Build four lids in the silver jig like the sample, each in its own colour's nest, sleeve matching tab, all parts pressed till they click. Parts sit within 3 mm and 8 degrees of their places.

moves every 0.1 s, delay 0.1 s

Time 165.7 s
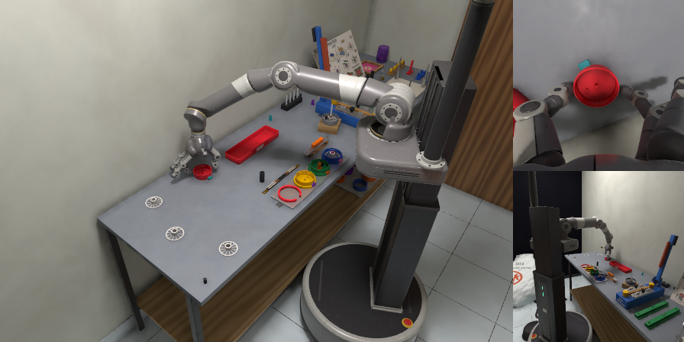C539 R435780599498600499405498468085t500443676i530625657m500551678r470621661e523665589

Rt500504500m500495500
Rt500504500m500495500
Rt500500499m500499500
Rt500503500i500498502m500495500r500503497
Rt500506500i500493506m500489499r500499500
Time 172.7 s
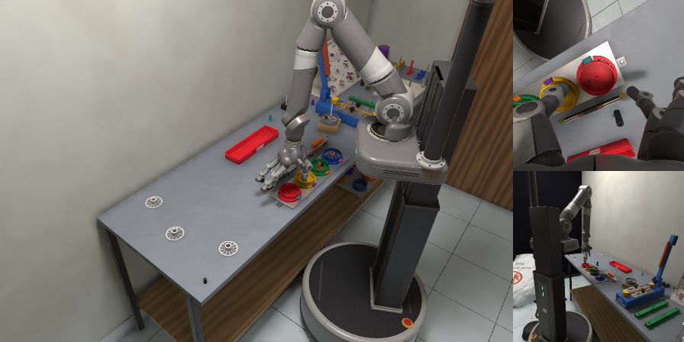C539 R530766564498600499406498466104t500435676i530624657m500563678r470624657e552601572

hold
R499493506t500503500m500496500
R498487514500499501500t500511500m500488500
R498488528501498501500m500488500
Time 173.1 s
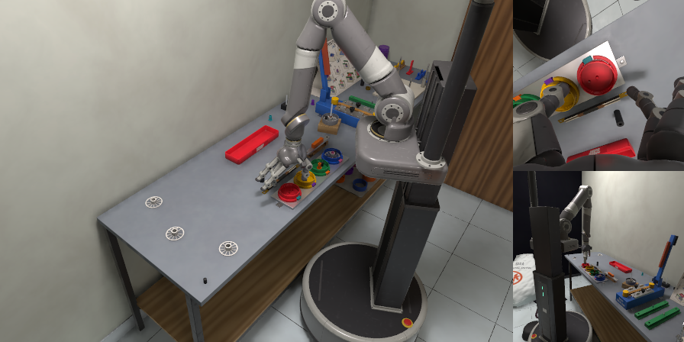C539 R529764566498600499406497466102t500436676i530624657m500561678r470624657e555599577

R497493541501497501500t500509500m500488500
R494497551501497501500t500506500m500488500
R494499557501497501500t500505500m500488500
R495499558502496501500t500506500m500488500
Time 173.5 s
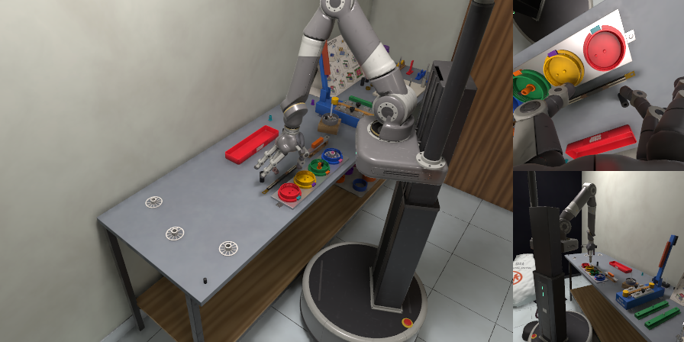C539 R527761585496600500408497462076t500446676i530624657m500546678r470624657e564600593

R495500557502496502500t500511500m500488500
R494500557502496502500t500512500m500488500
R494500558502497502500t500512500m500495500
R494499558502497502500t500512500m500495500e524514533
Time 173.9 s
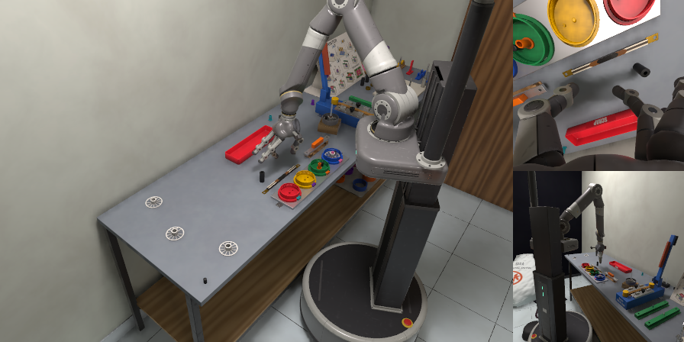C539 R524761611494600502410495456052t500457676i530624657m500532678r470624657e574605609

R495500558502496502500t500508500m500499500e524516532
R495500558502496502500t500507498i500498502m500486496r500498502
R494500557502496502500t500503500i500501500m500498500r500501500
R494500557502496502500t500505499i500500501m500493498r500499501
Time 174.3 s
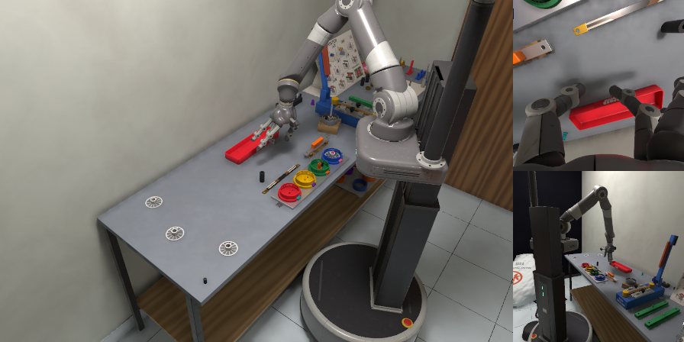C539 R522761637491600504413494450035t500466675i530624657m500525677r470624658e584612622

R494500558502497502500t500515496i500494505m500482494r500497503
R494500558502497502500t500501500i500499501m500500501r500500499
R495500557502496502500t500499501i500502498m500508502r500502498
R495499557502496502500i500505496m500514504
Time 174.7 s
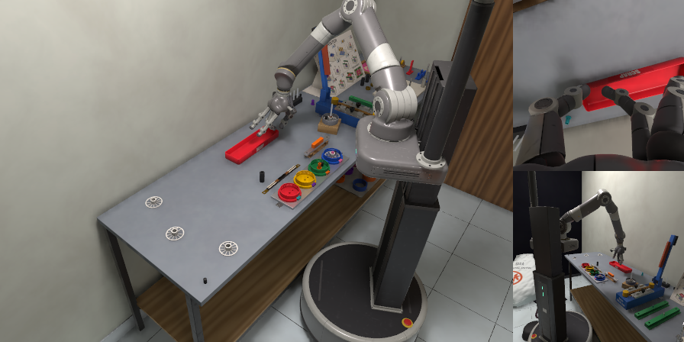C539 R519761663488599505416493445020t500473674i530619662m500517675r470622659e590623632

R494499558502497502500i500504496
R494500558502497502500e506532518
R494501557502496502500
R495503557502496502500
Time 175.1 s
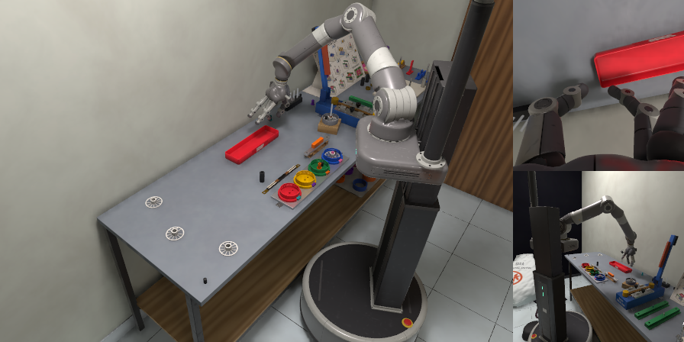C539 R516761689486599506420492441035t500470675i530624658m500528678r470625657e592637640

R494506556502496502500
R495515547502497502500
R496522536502498502500
R498524520502498501500
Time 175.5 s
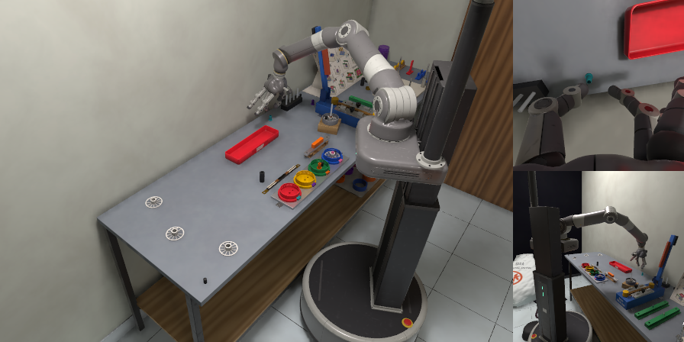C539 R514766711483598506424490436035t500470675i530625657m500528678r470625657e588656645

R499521506
R499512500
hold
R500500500
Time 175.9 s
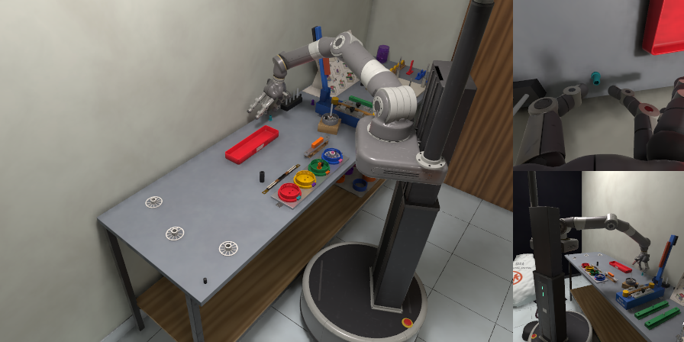C539 R513773715482598507425491435035t500470675i530625657m500528678r470625657e586662645

hold
hold
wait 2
R500508500t500504500m500496500
R500515501
